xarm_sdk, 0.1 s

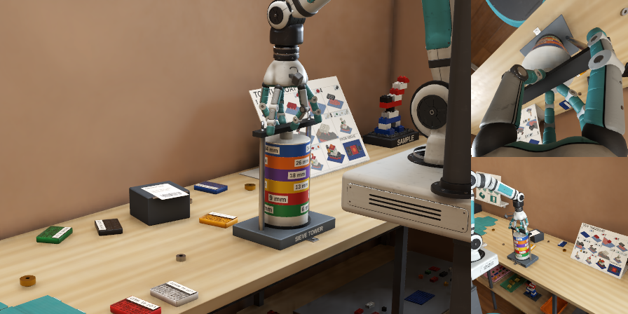R 474 -7 271, 0 0 -100, 100 -1 0, 29, tips 0 -25 147, 89 -29 145, 13 18 146, -12 17 146, -89 -29 145. Base. Camera -638 1409 646, 65 -72 -25, -74 -67 0
arm.set_servo_cartesian([473.9, -7.3, 270.8, -179.8, 0.3, 89.5])
arm.set_gripper_position(156)
arm.move_thumb(0.0, -24.6, 146.8)
arm.move_index(89.4, -29.1, 145.2)
arm.move_middle(12.6, 17.7, 146.1)
arm.move_ring(-12.2, 17.3, 145.5)
arm.move_little(-89.3, -28.9, 144.7)
base.move(0.0, 0.0, 0.0)

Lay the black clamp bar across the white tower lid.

arm.set_servo_cartesian([473.8, -7.4, 270.8, -179.9, 0.2, 89.5])
arm.set_gripper_position(162)
arm.move_thumb(0.0, -25.6, 146.8)
arm.move_index(89.2, -29.2, 145.3)
arm.move_middle(13.6, 18.1, 146.0)
arm.move_ring(-13.3, 16.7, 145.4)
arm.move_little(-89.2, -28.8, 144.7)
base.move(0.0, 0.1, 0.0)
